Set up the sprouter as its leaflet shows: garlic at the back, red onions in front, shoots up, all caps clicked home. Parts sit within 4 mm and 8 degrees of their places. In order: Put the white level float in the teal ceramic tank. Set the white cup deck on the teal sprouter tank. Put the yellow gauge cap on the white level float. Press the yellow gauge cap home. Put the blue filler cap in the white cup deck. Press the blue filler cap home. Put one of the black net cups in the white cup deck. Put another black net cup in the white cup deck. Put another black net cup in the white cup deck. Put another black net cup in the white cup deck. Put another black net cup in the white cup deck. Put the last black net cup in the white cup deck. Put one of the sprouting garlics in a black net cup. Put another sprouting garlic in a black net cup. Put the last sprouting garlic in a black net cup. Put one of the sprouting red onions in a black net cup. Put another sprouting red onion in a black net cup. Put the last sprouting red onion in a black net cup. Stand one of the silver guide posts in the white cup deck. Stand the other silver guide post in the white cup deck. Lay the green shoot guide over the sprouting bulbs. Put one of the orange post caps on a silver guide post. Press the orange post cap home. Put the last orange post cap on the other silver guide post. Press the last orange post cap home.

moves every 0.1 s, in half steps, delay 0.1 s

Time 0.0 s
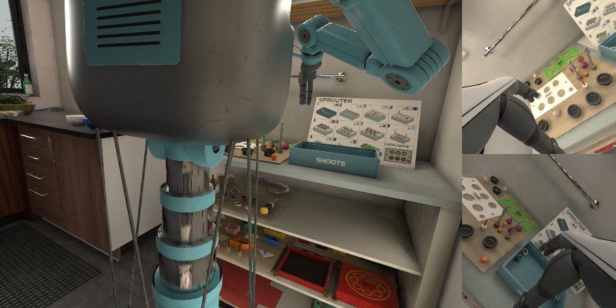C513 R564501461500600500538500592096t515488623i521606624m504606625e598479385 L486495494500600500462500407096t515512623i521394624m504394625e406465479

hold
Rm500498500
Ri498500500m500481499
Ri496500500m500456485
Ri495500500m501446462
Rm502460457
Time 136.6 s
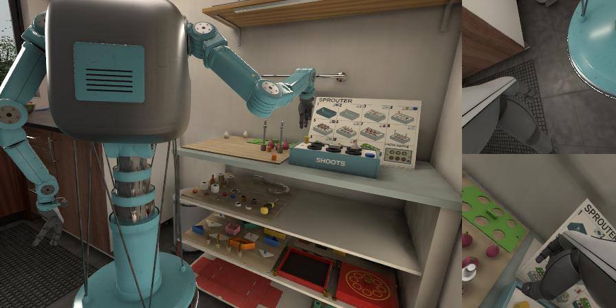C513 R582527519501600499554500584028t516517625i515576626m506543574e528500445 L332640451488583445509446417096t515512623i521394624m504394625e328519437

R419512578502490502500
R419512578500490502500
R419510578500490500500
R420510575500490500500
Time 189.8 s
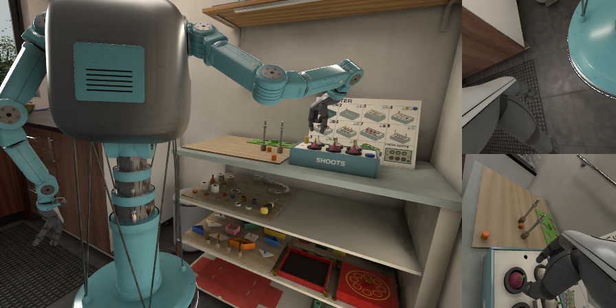C513 R585526478500600500470500595029t515517625i516578626m506543577e530490436 L332640451488583445509446417096t515512623i521394624m504394625e328519437

Rt501475499i505521499m499550544
Rt501480497i506517497m500556527
Rm502534508
Rm502518500
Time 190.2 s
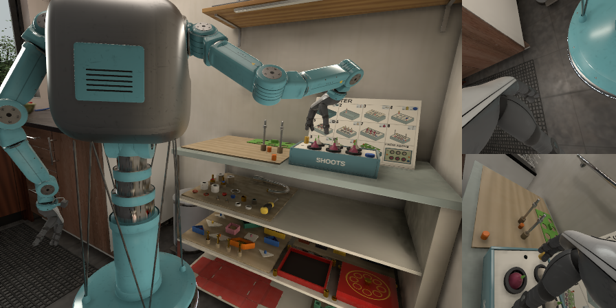C513 R585526478500600500470500595095t515490624i522604625m505596626e530490436 L332640451488583445509446417096t515512623i521394624m504394625e328519437

Rm501507499
hold
hold
hold
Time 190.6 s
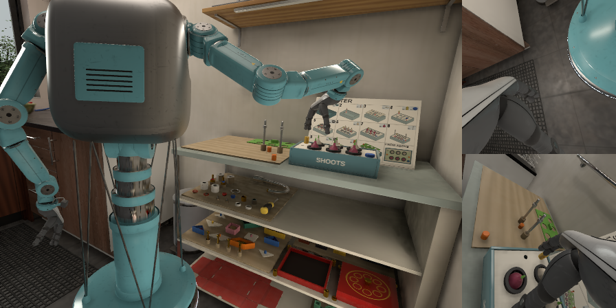C513 R585526478500600500470500595096t515488623i523606624m506606625e530490436 L332640451488583445509446417096t515512623i521394624m504394625e328519437

R489494515500506500500t500510502i500492501m500496500
R479490533500512502500t500515502i500487501m500490500
R467484553500520500500t500516501i500486500m500487500
R457482565500526500500t500512500i500488500m500488500e475522489
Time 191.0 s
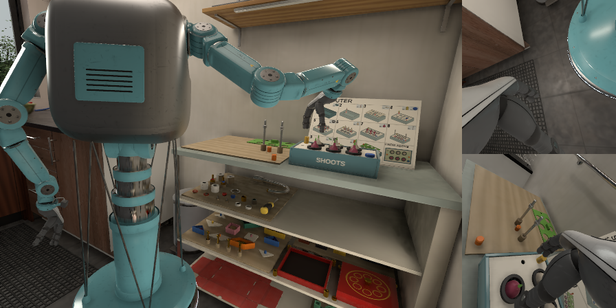C513 R582524482500600500475500597083t516499625i523595625m506599625e528492435 L332640451488583445509446417096t515512623i521394624m504394625e328519437

R449478575500530500500t499511500i500487500m500488500e476524493
R446476578500532502500t499513500i500487500m500488500
R446476582502532502500t500513500i500488500m500488500
R446478580502532502500t500510500i500488500m500488500
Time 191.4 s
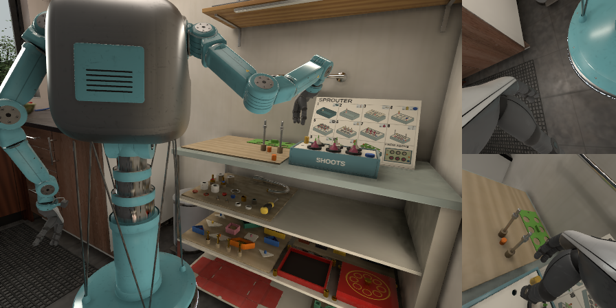C513 R571520498500600499497501600052t515514625i523579625m506583625e524497434 L332640451488583445509446417096t515512623i521394624m504394625e328519437

R451478572500528500500t500509500i500496500m500488500
R457480565500524500500t500502500i500496500m500490500
R468486548502520502500t500503500i500497500m500495500
R479490533502514502500i500499500m501500500
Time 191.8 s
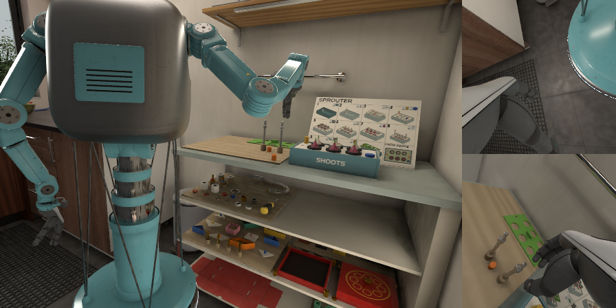C513 R561515513500600499517501599032t515523625i523570625m506569625e523499437 L332640451488583445509446417096t515512623i521394624m504394625e328519437

R489494517t500506499i500498500m500499500
R495498505500502500500t500501500i501500500m500499500
Rt501504499i500497500m500497499
Rt500499500i500499500m500499500
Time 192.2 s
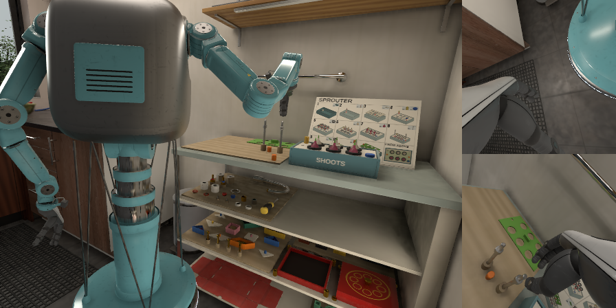C513 R559514516500600500522500598027t515526624i524569625m506568625e524500439 L332640451488583445509446417096t515512623i521394624m504394625e328519437

hold
R502510500
R502528500
R500544498
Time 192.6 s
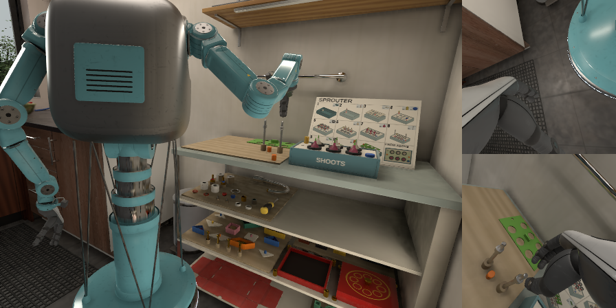C513 R559516516500600500521500598027t515526624i524568625m506568625e524500439 L332640451488583445509446417096t515512623i521394624m504394625e328519437

R500556498
R500554500t500504500i500495500m500495500
R500544500
R500528500t500504500i500495500m500495500
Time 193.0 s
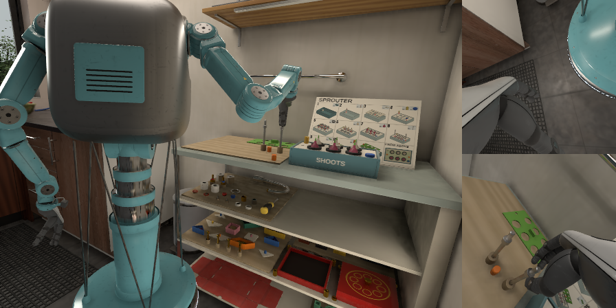C513 R559527516500600499521501598023t515528624i524565625m506565625e519504438 L332640451488583445509446417096t515512623i521394624m504394625e328519437

R500512500t500504500i500495500m500495500
Ri500495500m500495500
Rt500504500i500495500m500495500
Rt500499500i500494500m500495500
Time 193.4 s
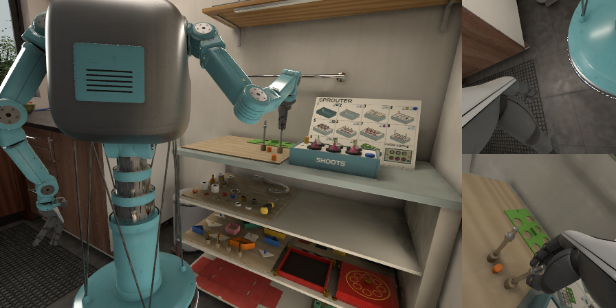C513 R559529516500600500521500598013t515531624i524559626m506559625e518505437 L332640451488583445509446417096t515512623i521394624m504394625e328519437

Rt500503499i500499499m500499499
Rt501508497i499498498m500498498
R500498500t501513496i499498498m500498498
R500478500t501511497m500496498
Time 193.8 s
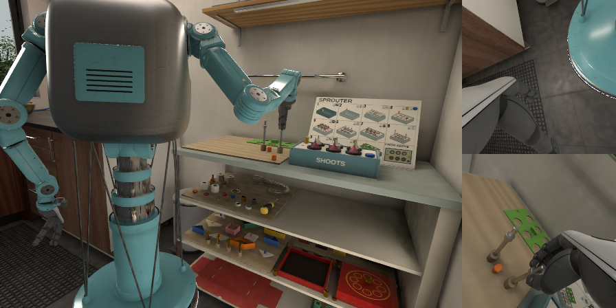C513 R559529516500600500521500598011t515532624i524558625m506558625e518505437 L332640451488583445509446417096t515512623i521394624m504394625e328519437

R500456500i499495499
R502434500t500508498
R503418497
R510412492500504500500
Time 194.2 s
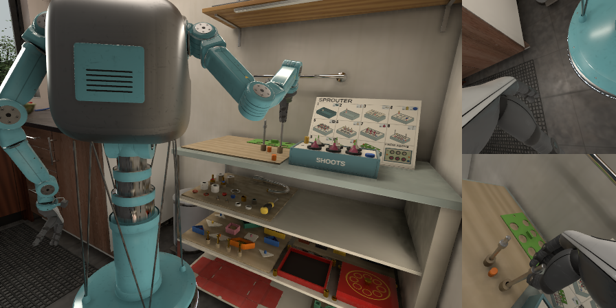C513 R560519516500600500521500598011t515533624i524558625m507559625e521502438 L332640451488583445509446417096t515512623i521394624m504394625e328519437

R521416485500508500500
R539426473500512500500
R555438461500518500500
R573460449500524500500
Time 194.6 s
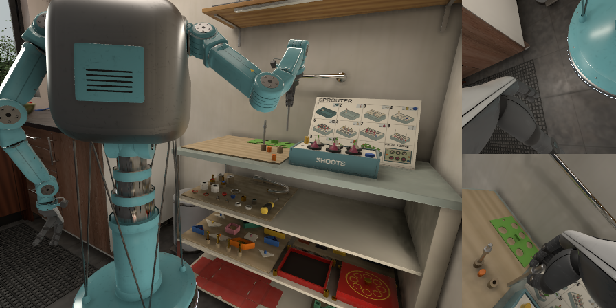C513 R566502511500600500528500596011t515533624i524558625m507559625e528495439 L332640451488583445509446417096t515512623i521394624m504394625e328519437

R583480441498530500500
R588498437498532500500
R590506437500532498500
R590512437500530498500
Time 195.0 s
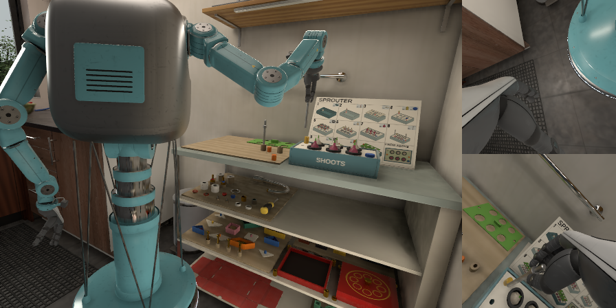C513 R583498499499600500548501588011t515533624i524558625m507559625e531491438 L332640451488583445509446417096t515512623i521394624m504394625e328519437

R590514435498530498500
R590514435498532498500
R590512435500532498500
R590512437500532498500
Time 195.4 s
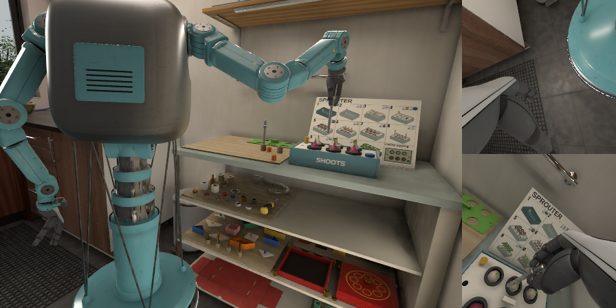C513 R602501485499600500566501575011t515533624i524558625m507559625e533488438 L332640451488583445509446417096t515512623i521394624m504394625e328519437

R592514436498532498500
R592514436497532497500
R588516437497530497500
R578524444498528498500
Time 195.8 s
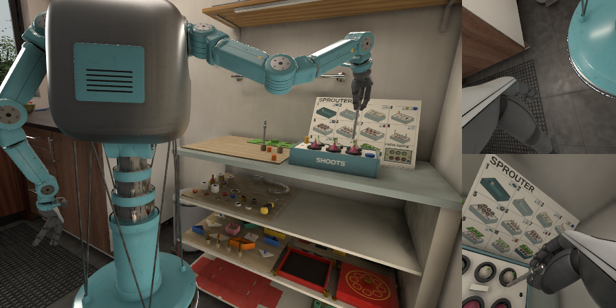C513 R620504472499600500581501558011t515533624i524558625m507559625e538482441 L332640451488583445509446417096t515512623i521394624m504394625e328519437

R566536455498524498500t502509498
R541540472497514497500
R518538488
R503524495
